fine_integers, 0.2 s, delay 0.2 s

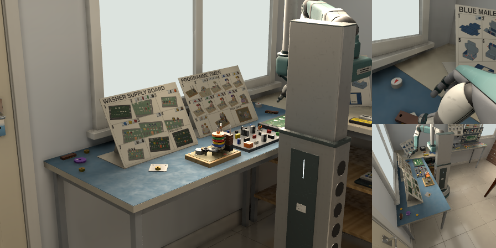R 386 525 863, -17 55 -82, 95 31 1, 23, tips 15 20 125, 16 73 125, 7 43 74. Base. Camera -1922 -1148 1625, 66 69 -31, 72 -69 -1
38566,52545,86321,-15348,-21095,-4895,2289,1520,2026,12461,1553,7281,12530,653,4349,7416,0,0,0

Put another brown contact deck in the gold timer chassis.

37800,53254,83401,-15341,-20360,-5348,2275,1526,2031,12466,1552,7289,12514,662,4356,7405,0,0,2
